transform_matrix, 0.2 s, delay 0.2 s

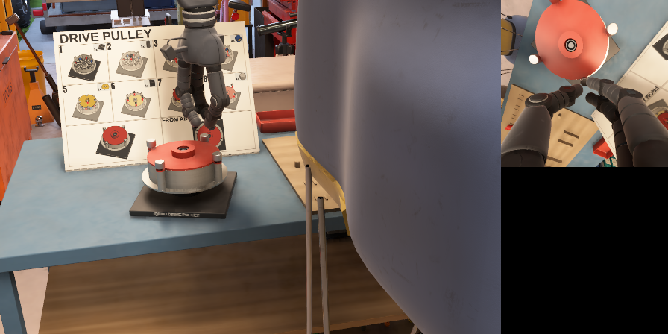R 651 171 136, 0 -1 -100, 93 37 -1, 4, tips 0 -14 177, 15 13 178, -15 13 178. Camera -428 410 534, 87 -26 -42, -30 -95 -2
matrix: -0.370 0.929 -0.003 0.651 0.929 0.370 -0.008 0.171 -0.006 -0.006 -1.000 0.136; gripper: 0.004; thumb: 0.000 -0.014 0.177; index: 0.015 0.013 0.178; middle: -0.015 0.013 0.178

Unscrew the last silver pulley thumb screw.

matrix: -0.372 0.928 -0.002 0.647 0.928 0.372 -0.007 0.181 -0.006 -0.005 -1.000 0.118
